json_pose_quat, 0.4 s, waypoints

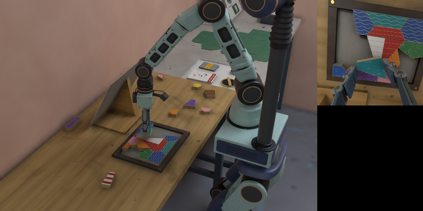R 407 148 70, 0 1 -100, -40 92 0, 61. Base. Camera -299 1390 1086, 39 -75 -54, -89 -46 -1
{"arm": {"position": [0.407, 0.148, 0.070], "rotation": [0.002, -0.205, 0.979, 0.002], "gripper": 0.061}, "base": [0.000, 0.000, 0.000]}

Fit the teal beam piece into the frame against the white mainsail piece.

{"arm": {"position": [0.413, 0.130, 0.068], "rotation": [0.002, -0.216, 0.976, -0.002], "gripper": 0.055}}
